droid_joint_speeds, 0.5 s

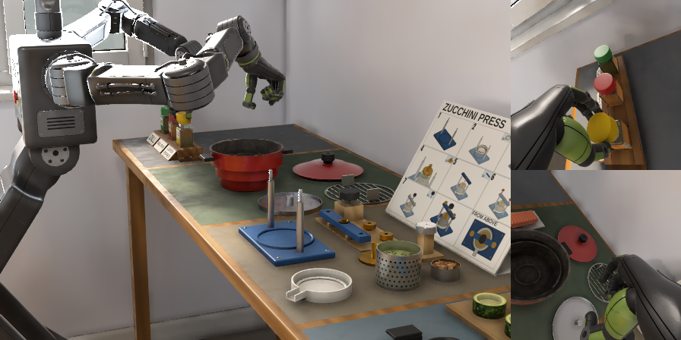R joints 95 56 -77 111 -101 73 -146, 499 -194 235, 0 1 -100, 92 38 0, 30, tips 16 16 107, 16 78 107, 6 43 75, -10 40 66, -21 39 59. L joints 116 45 -125 109 89 -102 170, 434 316 131, 13 0 -99, 35 -94 4, 39, tips 15 -18 124, 24 -73 126, 6 -71 126, -11 -43 56, -22 -42 51. Torso joints 434. Base. Camera -197 -1999 611, 34 90 -27, 94 -35 -1

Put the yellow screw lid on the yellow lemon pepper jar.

[0.00, 0.00, 0.00, 0.00, 0.00, 0.00, 0.00, 0.69, 0.000, 0.000, 0.000, 0.000, 0.000, 0.000, 0.000, 0.000, 0.000, 0.000, 0.000, 0.000, 0.000, 0.000, 0.000, -0.03, -0.03, 0.00, -0.06, 0.02, 0.00, -0.05, 0.75, 0.000, 0.000, 0.000, 0.000, 0.000, 0.000, 0.000, 0.000, 0.000, 0.000, 0.000, 0.000, 0.000, 0.000, 0.000, 0.000, 0.000, 0.000, 0.000]
